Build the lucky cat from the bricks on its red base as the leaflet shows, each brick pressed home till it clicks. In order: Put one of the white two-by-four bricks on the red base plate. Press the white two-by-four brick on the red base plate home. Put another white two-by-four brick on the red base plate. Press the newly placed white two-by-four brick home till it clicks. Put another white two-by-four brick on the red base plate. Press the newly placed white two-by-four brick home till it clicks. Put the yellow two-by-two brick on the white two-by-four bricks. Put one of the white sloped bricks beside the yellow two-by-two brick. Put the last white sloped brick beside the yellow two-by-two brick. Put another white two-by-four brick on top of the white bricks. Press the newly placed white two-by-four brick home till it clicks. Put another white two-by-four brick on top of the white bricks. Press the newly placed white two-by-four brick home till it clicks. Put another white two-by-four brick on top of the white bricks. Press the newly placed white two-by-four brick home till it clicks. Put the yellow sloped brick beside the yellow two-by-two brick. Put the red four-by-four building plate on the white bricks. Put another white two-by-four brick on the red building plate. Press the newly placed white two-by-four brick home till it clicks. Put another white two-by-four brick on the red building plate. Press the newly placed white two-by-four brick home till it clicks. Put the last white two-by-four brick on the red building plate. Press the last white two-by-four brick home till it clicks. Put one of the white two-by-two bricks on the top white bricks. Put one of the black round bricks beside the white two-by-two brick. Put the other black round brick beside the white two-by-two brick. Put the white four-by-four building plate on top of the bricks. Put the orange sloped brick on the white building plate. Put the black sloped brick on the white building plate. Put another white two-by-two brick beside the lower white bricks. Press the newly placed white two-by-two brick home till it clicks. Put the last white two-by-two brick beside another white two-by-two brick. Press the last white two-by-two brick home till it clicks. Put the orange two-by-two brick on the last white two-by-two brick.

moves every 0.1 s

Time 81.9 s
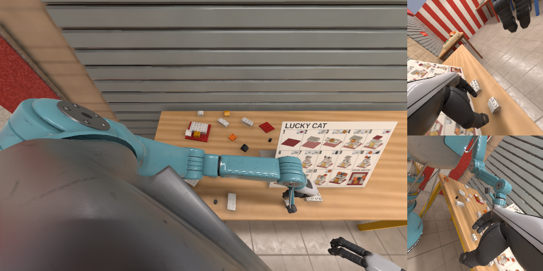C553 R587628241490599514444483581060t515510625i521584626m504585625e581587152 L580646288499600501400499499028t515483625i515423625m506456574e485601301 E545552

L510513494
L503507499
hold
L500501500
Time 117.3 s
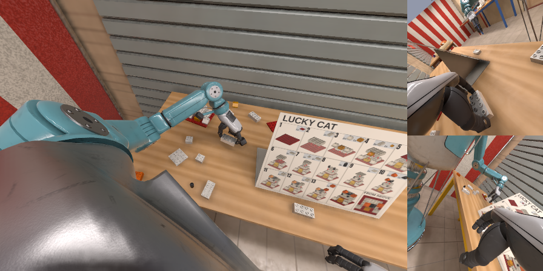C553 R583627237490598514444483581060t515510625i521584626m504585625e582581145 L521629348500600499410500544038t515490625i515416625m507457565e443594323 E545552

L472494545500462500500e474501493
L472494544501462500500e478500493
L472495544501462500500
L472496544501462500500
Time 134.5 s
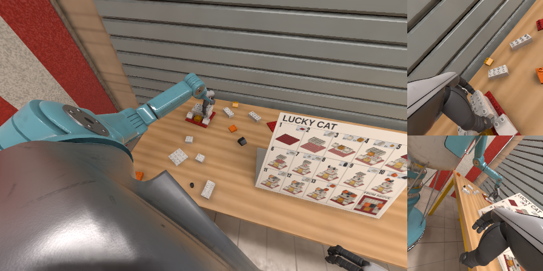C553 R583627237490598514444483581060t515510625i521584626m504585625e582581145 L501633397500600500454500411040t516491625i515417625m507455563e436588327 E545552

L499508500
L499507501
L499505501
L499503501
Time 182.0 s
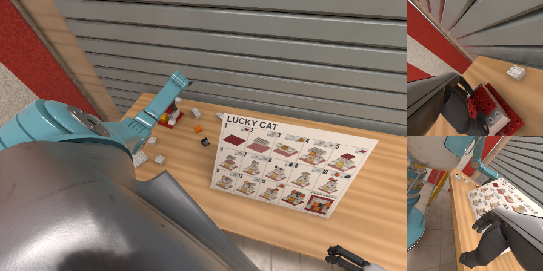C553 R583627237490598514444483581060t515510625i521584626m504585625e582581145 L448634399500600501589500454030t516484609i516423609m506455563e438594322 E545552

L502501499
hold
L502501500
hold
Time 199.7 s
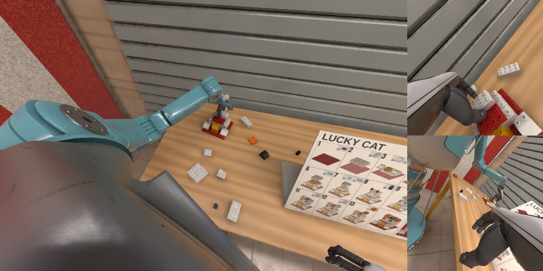C553 R583627237490598514444483581060t515510625i521584626m504585625e582581145 L518629385500600500453500412015t515474624i515432625m506456563e446593324 E545552

L500501502
L498501501
L497501499
L498501498
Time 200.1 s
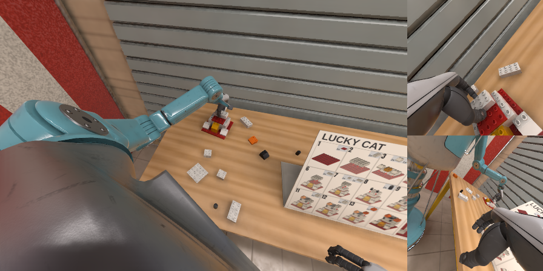C553 R583627237490598514444483581060t515510625i521584626m504585625e582581145 L517629385500600500453500412015t515474624i515432625m506456563e445593324 E545552

L500501498
L502501499
hold
hold
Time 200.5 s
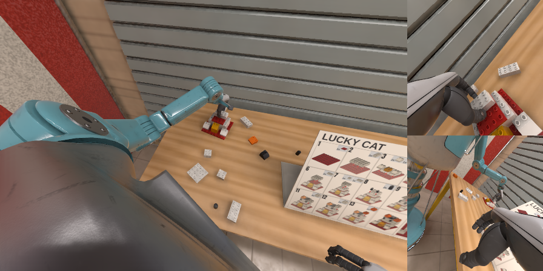C553 R583627237490598514444483581060t515510625i521584626m504585625e582581145 L518629385500600500453500412015t515474624i515432625m506456563e446593324 E545552

hold
L501500500t500496499i501505499
Lt501500500i500501500
Lt500501500i500499500
L500499500t500501500i500498500
Lt500502500i500497500
L500497500t500503500i500497500
L500489501t500509500i500492500m500501504
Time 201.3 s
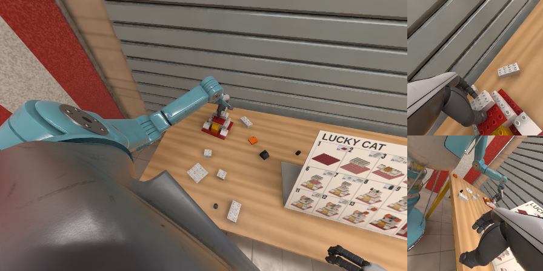C553 R583627237490598514444483581060t515510625i521584626m504585625e582581145 L518628385500600500453500412019t515477624i515429625m506456563e446593324 E545552

L501481503t500514500i500488500m500502507
L506482512t500517500i500484500m500501509
L511489521
L512499522m500499505
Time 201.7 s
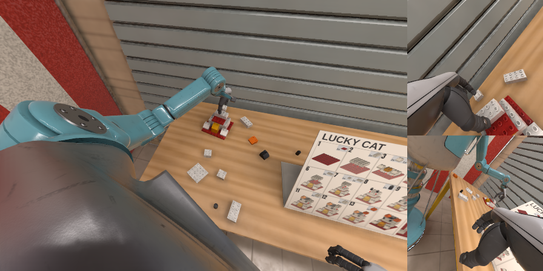C553 R583627237490598514444483581060t515510625i521584626m504585625e582581145 L520622390500600500453500412043t515493624i515413626m506457571e450590328 E545552

L509507516
L504509508
L501509503
L500509501
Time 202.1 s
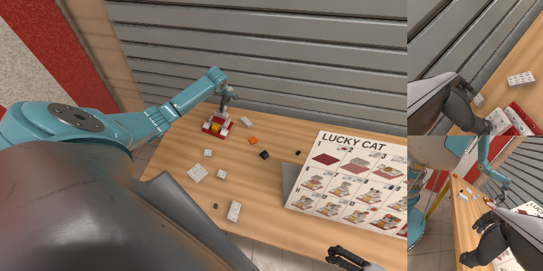C553 R583627237490598514444483581060t515510625i521584626m504585625e582581145 L523624394500600500453500412047t515496624i515411625m506456574e454589329 E545552

L499510500
L498513499
L498514500
L498517500t501496501
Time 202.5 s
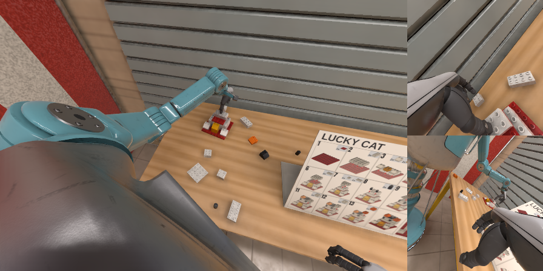C553 R583627237490598514444483581060t515510625i521584626m504585625e582581146 L523625395500600499453500412050t514499624i515411625m506456574e455589329 E545552

L497520499
L496522498t502494501
L495525498t502493501
L497525500t503492501
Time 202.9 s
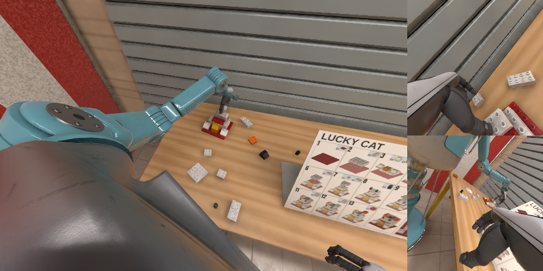C553 R583627238490598515444482581060t515510625i521584626m504585625e582581146 L523626395500600498453499412051t514500624i515411625m506456574e455588330 E545552

L498525502t503491501
Lt503490501
L497523499t503488501
L496517496t503487501
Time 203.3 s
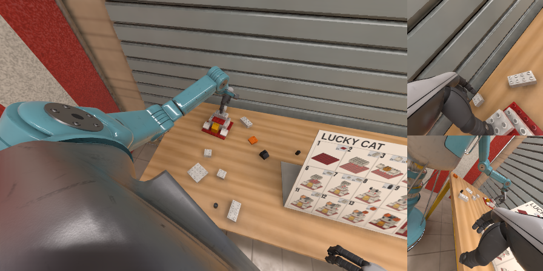C553 R583627238490598515444482581060t515510625i521584626m504585625e582581146 L523626396499600497453497412052t514501624i515411625m506456574e457588331 E545552

L496510496t503486501
L498503497t504487501
L500496499
L500491500t503490501
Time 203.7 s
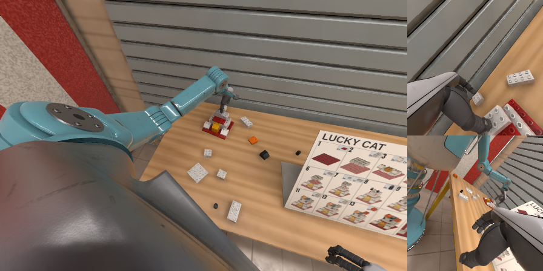C553 R583627237490598514444483581060t515510625i521584626m504585625e582581145 L523625394499600498453498412041t517490625i515411625m506456574e455588329 E545552

L500488500t500499500
L499491499t498507500
Lt497509500
hold
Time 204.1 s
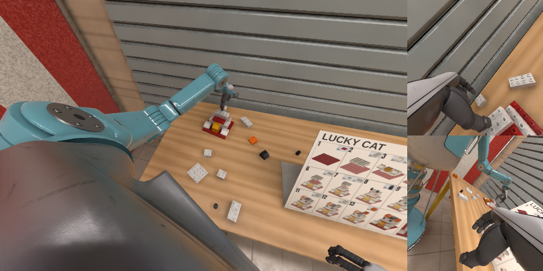C553 R583627237490598514444483581060t515510625i521584626m504585625e582581145 L522622394500600500453500412043t516492625i515411625m506456574e454588329 E545552

hold
L501497492500502500500t500505499i500496500
L501494483500506500500
L500494471500515500500
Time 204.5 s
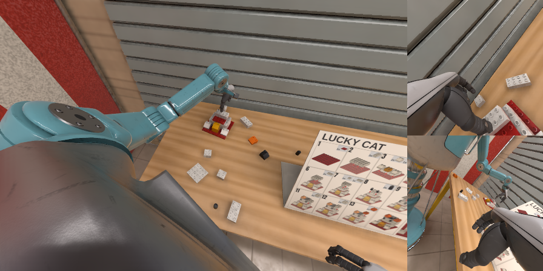C553 R583627237490598514444483581060t515510625i521584626m504585625e582581145 L523620390500600500449500414050t515498624i515408626m506456574e452589329 E545552

L499497461500524500500t500502500
L499499455500530500500
L500501454499534500500
L500502455499536500500
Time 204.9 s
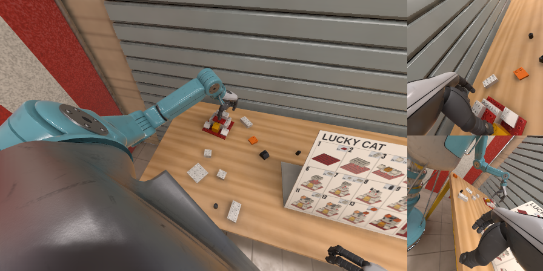C553 R583627237490598514444483581060t515510625i521584626m504585625e582581145 L522619372500600501419501441053t515500624i515407625m506456574e441590327 E545552

L500502456499537500500
L500502457499536500500
L500503458499536500500
L500503458499536500500
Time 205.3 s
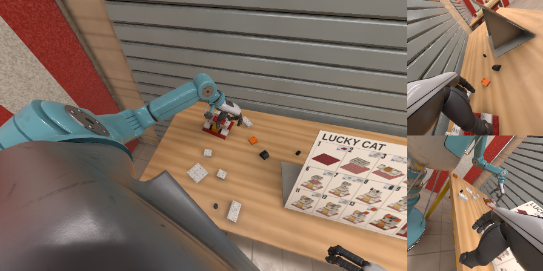C553 R583627237490598514444483581060t515510625i521584626m504585625e582581145 L522620354500600501400500490053t515500624i515407625m506456574e434588327 E545552

L500503458499537500500
L500504458499537500500
L500504458499536500500
L501503458499536500500
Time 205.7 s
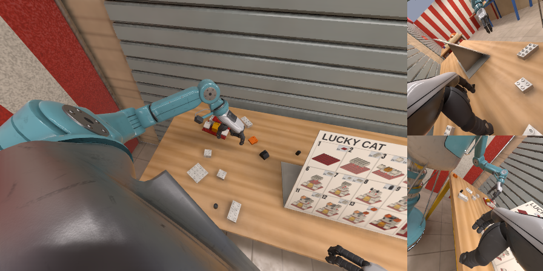C553 R583627237490598514444483581060t515510625i521584626m504585625e582581145 L522622336500600500409500542053t515500624i515407625m506456574e435587328 E545552

L500504459500536501500
L500504459500536501500
L500504458499536500500
L501504458499536500500
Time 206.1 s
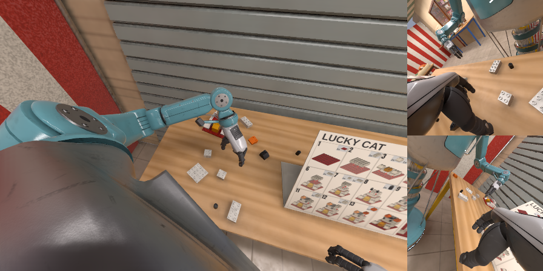C553 R583627237490598514444483581060t515510625i521584626m504585625e582581145 L522623318500600501443500582053t515500624i515407625m506456574e443589328 E545552

L500505458499536500500
L500505458500535500500
L500506457500535501500
L501506455500535501500e534503495
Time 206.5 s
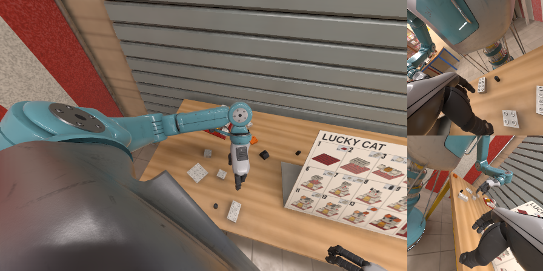C553 R583627237490599514444483581060t515510625i521584626m504585625e582581145 L522626300500600500493500600053t515500624i515407625m506456574e455591327 E545552

L501507454500535500500e535499496
L500508456500531500500e533496497
L499509460499525500500e529498494
L500510470499515500500
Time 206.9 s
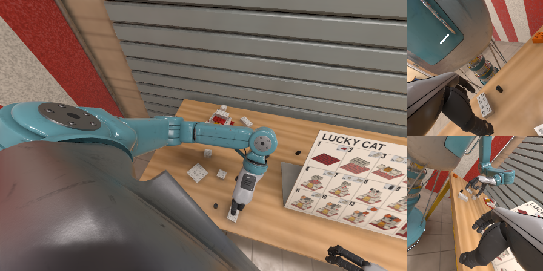C553 R583627237490599514444483581060t515510625i521584626m504585625e582581145 L522629282500600500538499593053t515500624i515407625m506456574e469590325 E545552

L500509481500507500500
L500506491
hold
hold
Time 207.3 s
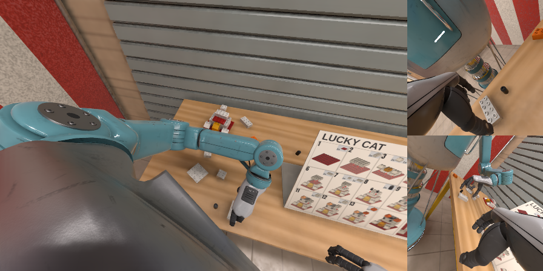C553 R583627237490598514444483581060t515510625i521584626m504585625e582581145 L522632276500600501544499590053t515500624i515407625m506456574e471592322 E545552

hold
L499506501499500501500
L498513502
L499518502
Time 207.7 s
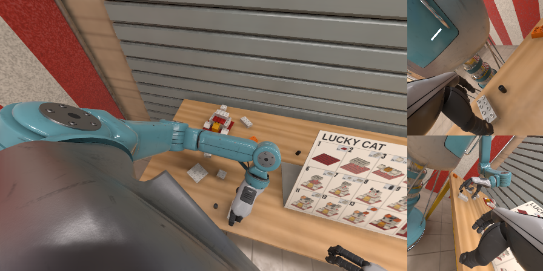C553 R583627237490598514444483581060t515510625i521584626m504585625e582581145 L521635277499600500544501590053t515500624i515407625m506456574e470592322 E545552

L500519501500499500500
L500517500
L500514500
L500508500
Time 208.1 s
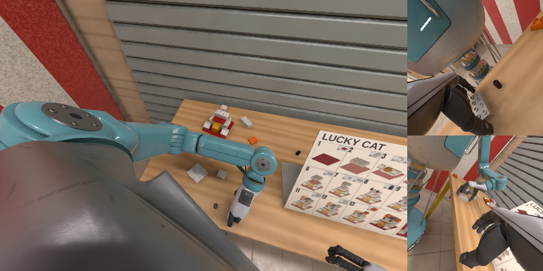C553 R583627237490598514444483581060t515510625i521584626m504585625e582581145 L521642277499600499543501590053t515500624i515407625m506456574e469594320 E545552

hold
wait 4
L501499500
hold
hold
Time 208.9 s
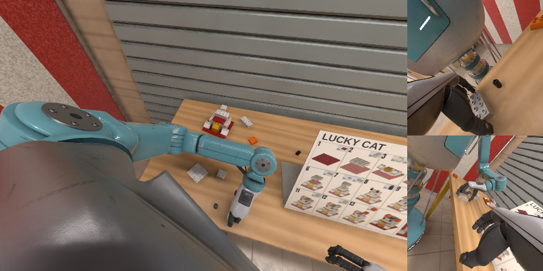C553 R583627237490598514444483581060t515510625i521584626m504585625e582581145 L521642277499600500543501590053t515500624i515407625m506456574e469594320 E545552

hold
Lt500494500i500505500
Lt500489500i500511500
Lt500488500i500511500
Lt500489500i500511500
Lt500501500i500501500
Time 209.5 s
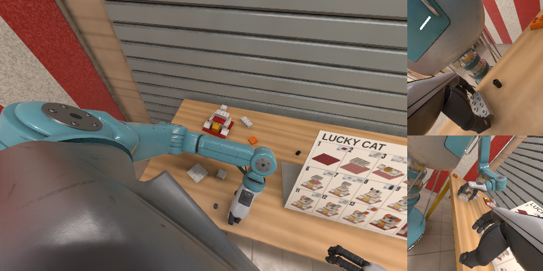C553 R583627237490598514444483581060t515510625i521584626m504585625e582581145 L521642277499600500543501590041t515492624i515416626m506456574e469594320 E545552

Lt501497500i501504500m500500499
Lt500493500i501508500m500500497
Lt501491500
L500495500t500490499i500509499m500500497
L500486500m500500497
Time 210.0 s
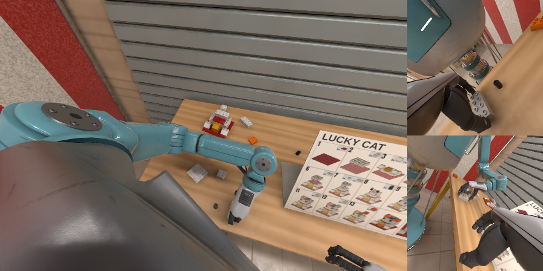C553 R583627237490598514444483581060t515510625i521584626m504585625e582581145 L521640277499600500543501590039t515491624i515417625m506456571e470594320 E545552

L499478507500499500500i501509499m500500497
L498476518500496500500t500491500m500500497
L497478534500490500500m500500497
L496481550500481500500
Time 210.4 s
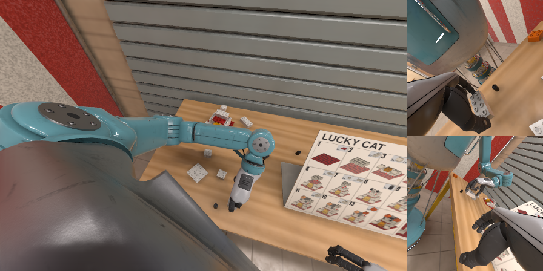C553 R583627237490598514444483581060t515510625i521584626m504585625e582581145 L520631287500600500533500594039t515491624i515417625m506456567e466590326 E545552

L495485559500475500500m500500497
L494487562500472500500
L495489562500470500500
L495490563500469500500m500499498
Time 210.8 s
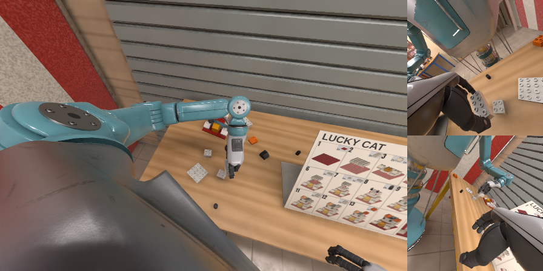C553 R583627237490598514444483581060t515510625i521584626m504585625e582581145 L519625314500600499491501600039t515491624i515417625m506456564e452583333 E545552

L494491563500469500500
L494491563500469500500
L495491563501469500500
L495492563501469500500
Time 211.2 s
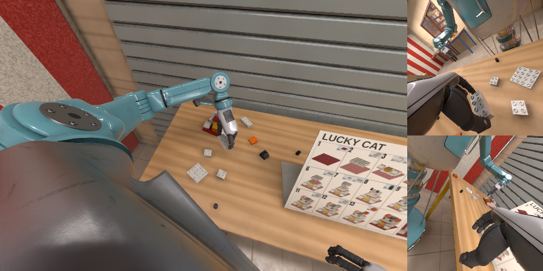C553 R583627237490598514444483581060t515510625i521584626m504585625e582581145 L516621341500600499447501585040t515491624i515417625m506455563e443577337 E545552

L495493563501469500500
L495494563501470500500
L495496560501473500500
L495499554501478500500
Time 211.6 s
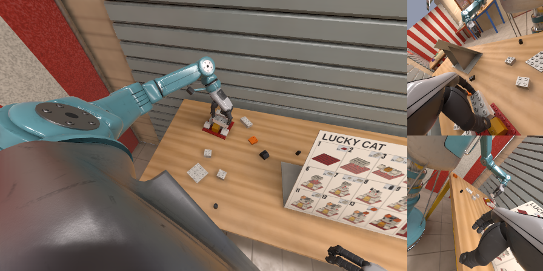C553 R583627237490598514444483581060t515510625i521584626m504585625e582581145 L514619367501600499417501556040t515491624i515417625m506455563e441573339 E545552

L497503542501485501500
L499508525501493501500
L500509511501498500500t502490500i500509500
L500505504
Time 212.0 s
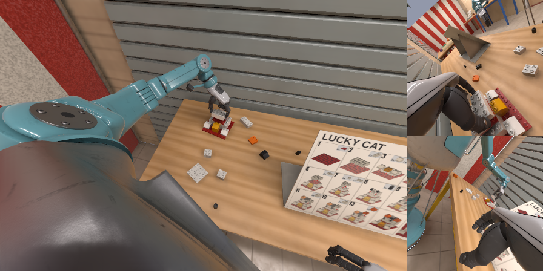C553 R583627237490598514444483581060t515510625i521584626m504585625e582581145 L513622377500600499412501547040t515491625i515417625m506455563e446572340 E545552

hold
hold
hold
L502504501500501500500t500491499
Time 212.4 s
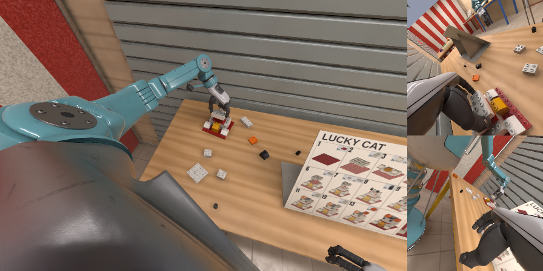C553 R583627237490598514444483581060t515510625i521584626m504585625e582581145 L514622377500600500412500547039t516491625i515417625m506455563e446572340 E545552

L504507503500502500500
L504509503
L502509501
L501509500
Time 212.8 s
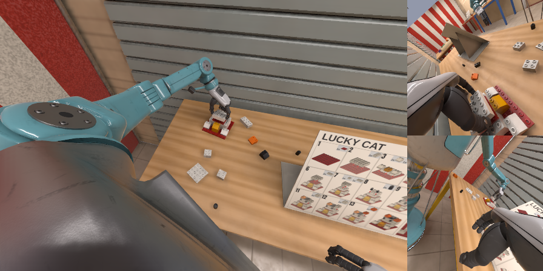C553 R583627237490598514444483581060t515510625i521584626m504585625e582581145 L515625378500600500413500549039t516491624i515417625m506455563e449573340 E545552

L501509501
L501507501
L501505501
L501503501t499491500
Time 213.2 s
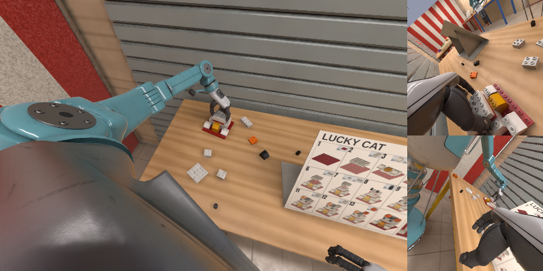C553 R583627237490598514444483581060t515510625i521584626m504585625e582581145 L515628378500600500413500549040t516491624i515417625m506455563e451573340 E545552

hold
L499501501
L498501501
L499502501
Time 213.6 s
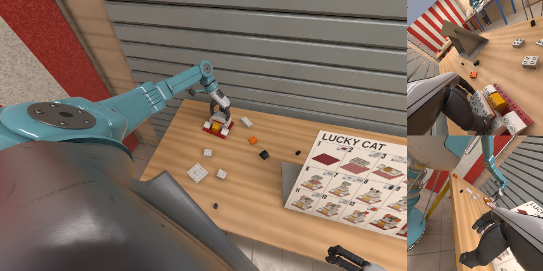C553 R583627237490598514444483581060t515510625i521584626m504585625e582581145 L515628379500600500413500549040t516491624i515417626m506455563e451573340 E545552

L501501500
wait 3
Lt500495500i501505500
L500500500t500499500i500499500
Lt500501500
L500499500t500502500i500498500
Lt500502500i500498500
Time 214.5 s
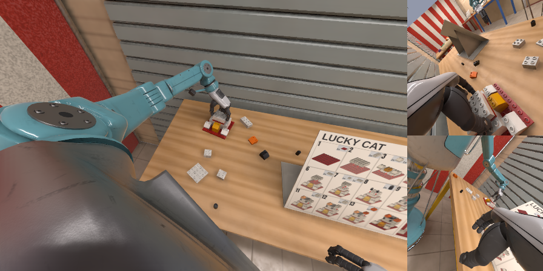C553 R583627237490598514444483581060t515510625i521584626m504585625e582581145 L515628379500600500413500549043t516493624i515415626m506455563e451573340 E545552

L500497500t500503500i500497500
L501489499t500503500i500497500
L503481498t500502500i500497500m500501503
L512483493m500501507
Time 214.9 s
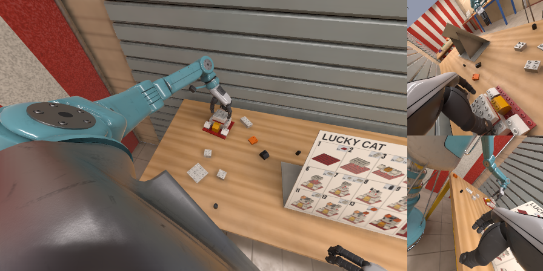C553 R583627237490598514444483581060t515510625i521584626m504585625e582581145 L516623378500600500413500549047t516496625i515412626m506456564e450572340 E545552

L521490488m500502507e506497501
L522500488m500501507
L516507491t499500500m500500505
L508510495
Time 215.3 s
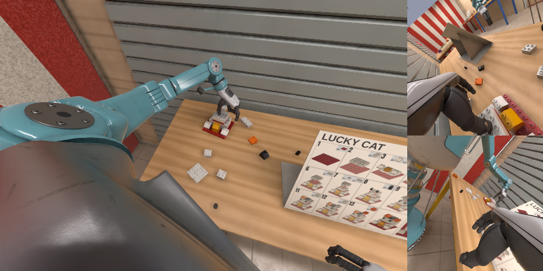C553 R583627237490598514444483581060t515510625i521584626m504585625e582581145 L524623373500600500413500549047t515496625i515411626m506457573e453573340 E545552

L502509498m500499502
L500508499
L499509499
L499509499t501500500
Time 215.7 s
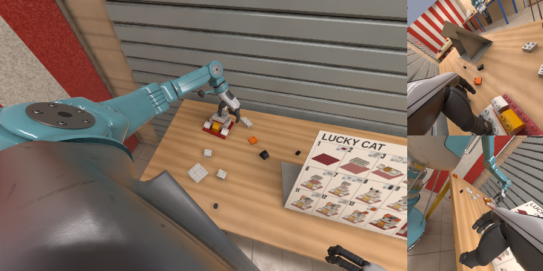C553 R583627237490598514444483581060t515510625i521584626m504585625e582581146 L525626373500600500413500549048t515496624i515411626m506456574e454574340 E545552

L499512499
L498514498
L498515497
L496518496t501496501
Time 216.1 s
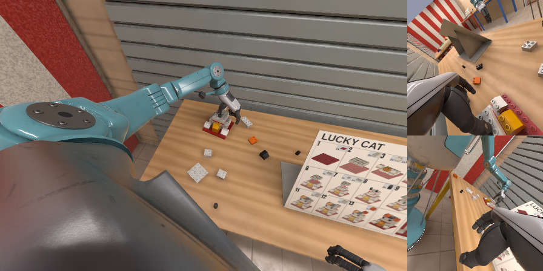C553 R583628238490598514444483581060t515510625i521584626m504585625e582581146 L525627373499600502413499549050t513499624i515411626m506456574e454574340 E545552

L496519497t502496501
L496519499t503495501
L497518502t505494501
L497518502t505493501
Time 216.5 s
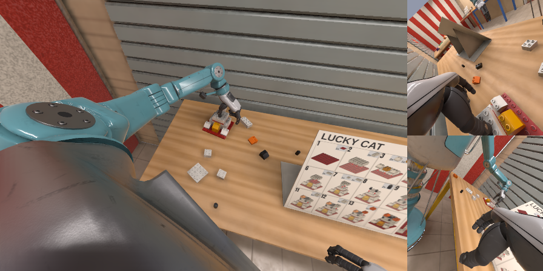C553 R583628238490598515444482581060t515510625i521584626m504585625e582581146 L525627373498600503413497548050t514499624i515411626m506456574e455574340 E545552

L496517500t504492501
L496512500t503492501
L496505500
L497499501t504492501
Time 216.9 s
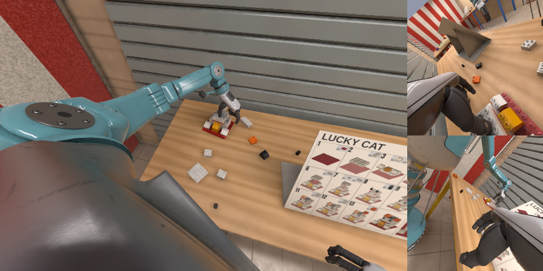C553 R583627237490598514444483581060t515510625i521584626m504585625e582581145 L524627373498600502413497549046t515495624i515411626m506456574e455574339 E545552

L498492501
L499487500
L500486500t499502500
L500492500t497505500
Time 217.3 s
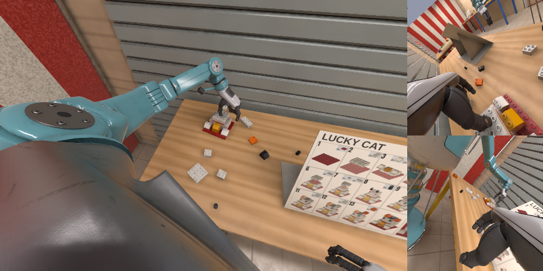C553 R583627237490598514444483581060t515510625i521584626m504585625e582581145 L524622373500600500413500549042t518491625i515411626m506456574e454573340 E545552

L500497500
hold
L500500500
L501500501t499500500i500502500
L506496502500497500500t500494500i501507500
